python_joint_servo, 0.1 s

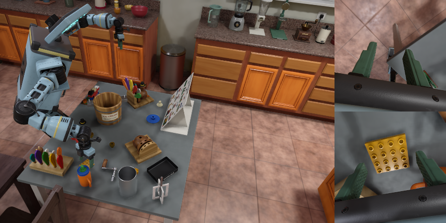R joints 119 129 -118 105 75 -71 -48, 105 -668 34, -10 -6 -99, 48 -88 1, 80. L joints 133 35 -102 74 104 -92 -143, 599 251 283, 0 0 -100, -1 -100 0, 44. Torso joints 420. Base. Camera 73 -1683 1202, 37 69 -63, 90 -42 7
right.servo_j([2.073, 2.245, -2.056, 1.837, 1.314, -1.232, -0.834])
right.gripper.move(0.080)
left.servo_j([2.315, 0.603, -1.783, 1.287, 1.819, -1.609, -2.493])
left.gripper.move(0.044)
torso.move(0.420)
base.move(0.000, 0.000, 0.000)

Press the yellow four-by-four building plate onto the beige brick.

right.servo_j([2.102, 2.218, -2.134, 1.804, 1.291, -1.194, -0.827])
left.servo_j([2.299, 0.601, -1.788, 1.285, 1.817, -1.599, -2.495])
torso.move(0.425)
